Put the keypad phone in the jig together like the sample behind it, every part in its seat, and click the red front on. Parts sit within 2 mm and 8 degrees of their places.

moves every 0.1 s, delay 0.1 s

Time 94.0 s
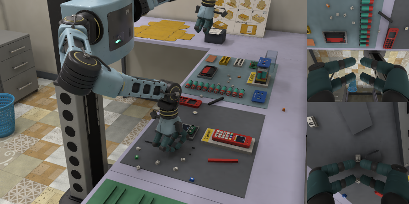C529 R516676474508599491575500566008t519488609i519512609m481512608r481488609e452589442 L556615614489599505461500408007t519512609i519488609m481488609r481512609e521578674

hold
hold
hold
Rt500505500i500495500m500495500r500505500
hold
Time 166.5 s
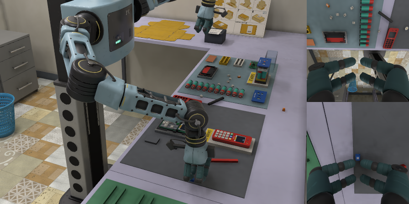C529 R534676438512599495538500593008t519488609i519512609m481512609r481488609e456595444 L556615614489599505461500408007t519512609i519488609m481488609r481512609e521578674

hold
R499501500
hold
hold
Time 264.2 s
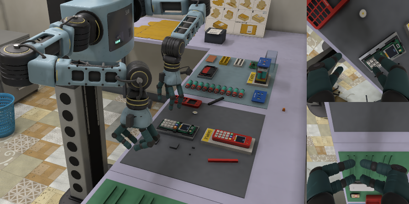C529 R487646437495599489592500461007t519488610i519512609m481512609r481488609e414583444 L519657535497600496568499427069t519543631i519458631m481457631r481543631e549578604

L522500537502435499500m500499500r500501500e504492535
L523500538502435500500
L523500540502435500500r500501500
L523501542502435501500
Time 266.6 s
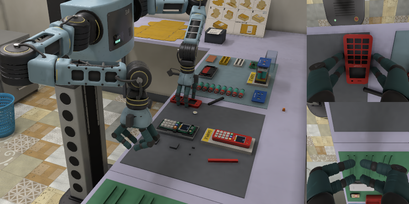C529 R488646437495599489592500461007t519488610i519512609m481512609r481488609e414583444 L536673565500600500544500590068t519542631i519458631m481458631r481542631e549584633

Lt500488500i500511500m500511500r500488500
hold
Lt500489500i500511500m500511500r500489500
Lt500497499i500508499m500508499r500493499
Lt500488498i500521496m500521496r500481496
Lt500480495i500534490m500533490r500469491
Lt500479495m500534490r500468490
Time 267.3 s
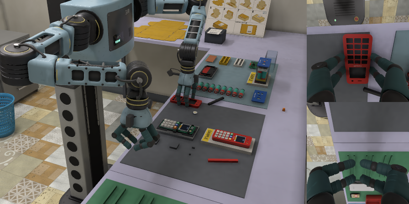C529 R488646437495599489592500461007t519488610i519512609m481512609r481488609e414583444 L536673565500600500544500590053t519534631i519465631m481465631r481534631e549584633

Lm500533490
Lm500532490
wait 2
L499490501
L499479500
L498465496e499482501
L496458490e500478496
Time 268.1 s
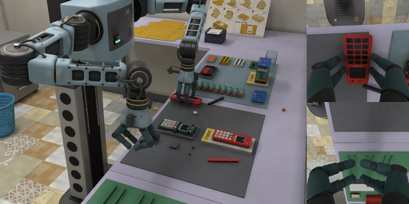C529 R488646438495599489592500461007t519488610i519512609m481512609r481488609e414583444 L536668565501600499544500590053t519534631i519465631m481465631r481534631e549582634

L494463479
L491473468e505512476
L490484460e503555474
L488491452500499500500e496587465
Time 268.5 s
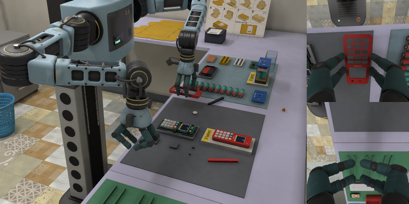C529 R487646437495599489592500461007t519488610i519512609m481512609r481488609e414584444 L534657555501600500545500589053t519534631i519465631m481465631r481534631e550583628

L487496445500497500500e487591452
L485500438499496500500e481571439
L483501434e479546433
L482501432499498499500e479523431
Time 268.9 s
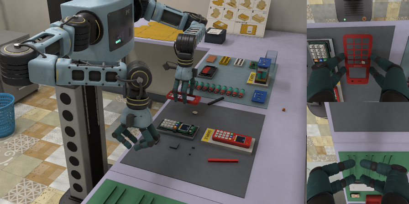C529 R488646437495599489592500461007t519488610i519512609m481512609r481488609e414583444 L530656535500600500542500591053t519534631i519465631m481465631r481534631e545608610

L483502433499498499500e478509433
L484510439
L487520448498498499500
L491528466
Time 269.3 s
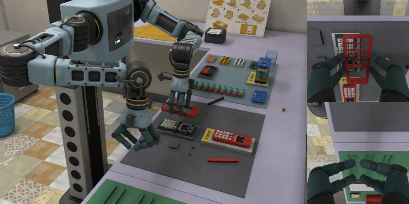C529 R488646437495599489592500461007t519488610i519512609m481512609r481488609e414583444 L524659514500600501540499591053t519534631i519465631m481465631r481534631e538611589

L495529483
L498521495
hold
hold
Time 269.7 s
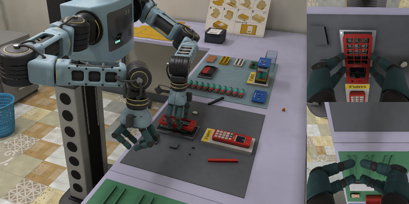C529 R488646438495599489592500461007t519488610i519512609m481512609r481488609e414583444 L523667509501600500540500592053t519534631i519465631m481465631r481534631e535613585

hold
hold
L499501501503500498500
L499502500505500497500
L499503500
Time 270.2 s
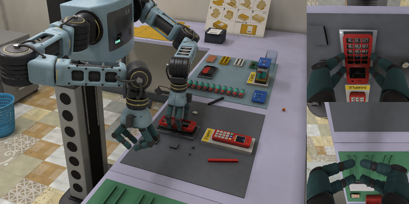C529 R488646437495599489592500461007t519488610i519512609m481512609r481488609e414583444 L523667509502600502540497592053t519534631i519465631m481465631r481534631e534612584

L500504500
L500503502
L501501503
L501500503499500500500
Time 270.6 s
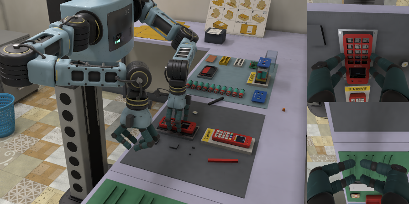C529 R488646437495599489592500461007t519488610i519512609m481512609r481488609e414583444 L523668509504600504540495592053t519534631i519465631m481465631r481534631e533612583

L500500502497500501500
L500501502496500501500
L499502502496500502500
L500503502
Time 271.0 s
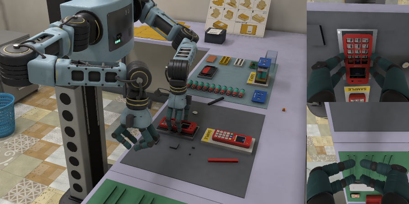C529 R488646437495599489592500461007t519488610i519512609m481512609r481488609e414583444 L523669509503600501540498592053t519534631i519465631m481465631r481534631e534613585

L499503501
L499503501
L499503501
L500504501
